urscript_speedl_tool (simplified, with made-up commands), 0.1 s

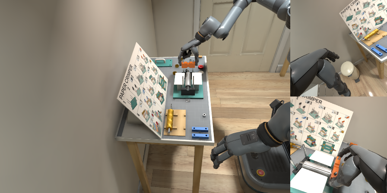R 144 689 947, -6 95 -30, -96 3 28, 45, tips 17 3 124, 27 86 125, 6 45 63, -14 43 57. L 195 611 332, 0 100 0, 100 0 -8, 96, tips 17 13 122, 29 -106 123, 6 -107 125, -18 -107 121. Base. Camera 1609, -9 69 72, 99 14 0

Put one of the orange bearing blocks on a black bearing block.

right: speedl(in_tool([-0.033, 0.004, 0.109, 0.00, 0.00, 0.00]), a=5)
right: rq_move(175)
right: set_thumb([0.000, 0.000, 0.000])
right: set_index([0.000, 0.000, 0.000])
right: set_middle([0.000, 0.000, 0.000])
right: set_ring([0.000, 0.000, 0.000])
left: speedl(in_tool([0.000, 0.000, 0.000, 0.00, 0.00, 0.00]), a=5)
left: rq_move(0)
left: set_thumb([0.000, 0.000, 0.000])
left: set_index([0.000, 0.000, 0.000])
left: set_middle([0.000, 0.000, 0.000])
left: set_ring([0.000, 0.000, 0.000])
set_base([0.000, 0.000, 0.00])
